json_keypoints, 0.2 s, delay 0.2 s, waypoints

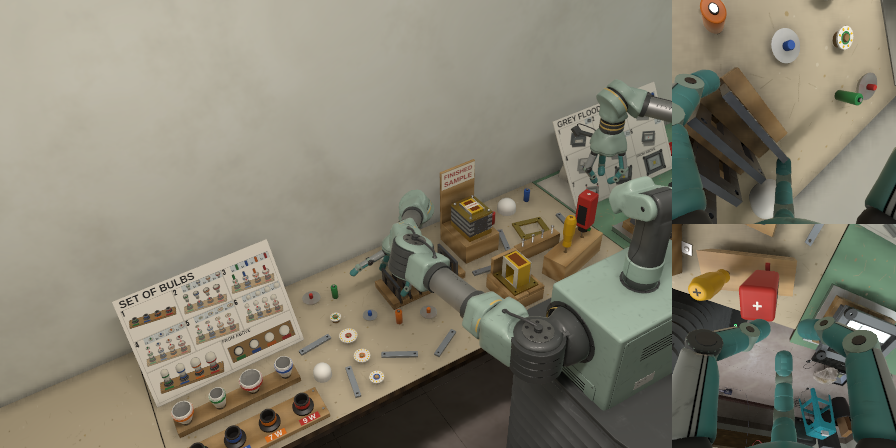R 469 -377 275, 0 0 -100, -16 -99 0, 30, tips 0 -23 147, 20 12 147, -19 11 147. L 631 231 80, 0 50 -87, 1 87 50, 142, tips 0 112 126, 60 -35 146, -60 -35 146. Base. Camera -520 794 1344, 72 -28 -63, -44 -89 -12
{"right": {"points": [469.0, -376.4, 395.0, 473.0, -352.2, 274.9, 465.1, -401.1, 275.0], "thumb": [0.0, -23.0, 146.8], "index": [19.9, 11.5, 146.6], "middle": [-19.5, 11.1, 146.5]}, "left": {"points": [631.6, 171.1, 183.7, 631.8, 301.3, 120.4, 630.9, 161.0, 39.3], "thumb": [0.0, 111.7, 126.3], "index": [59.7, -34.9, 146.4], "middle": [-59.7, -34.8, 146.4]}, "base": [0.0, 0.0, 0.000]}

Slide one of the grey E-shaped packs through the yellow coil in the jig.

{"right": {"points": [468.8, -377.4, 395.1, 472.4, -352.8, 275.1, 464.4, -401.8, 275.1], "thumb": [0.0, -21.8, 146.0], "index": [20.5, 11.3, 145.4], "middle": [-19.1, 10.8, 145.8]}, "left": {"points": [631.3, 171.2, 182.6, 631.2, 298.6, 117.5, 631.4, 163.7, 39.7], "thumb": [0.0, 111.8, 126.2], "index": [44.7, -25.9, 147.4], "middle": [-44.7, -25.8, 147.4]}, "base": [-0.2, -0.7, -0.001]}
